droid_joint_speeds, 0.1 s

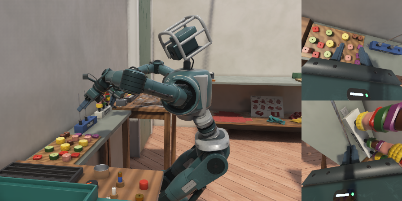R joints 111 50 -114 105 -105 74 -12, 537 -272 870, 41 -17 -89, 84 -31 45, 2. L joints 125 58 -114 121 -112 68 70, 515 237 964, 68 2 -73, 2 -100 -1, 46. Torso joints 258. Base. Camera -26 1418 1264, 17 -96 -21, -99 -17 0

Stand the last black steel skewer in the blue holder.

[0.05, 0.01, 0.10, 0.09, 0.10, -0.56, 0.77, 1.00, 0.01, 0.00, 0.00, 0.00, 0.01, 0.01, 0.00, 0.58, -0.003, 0.000, 0.000, 0.00]
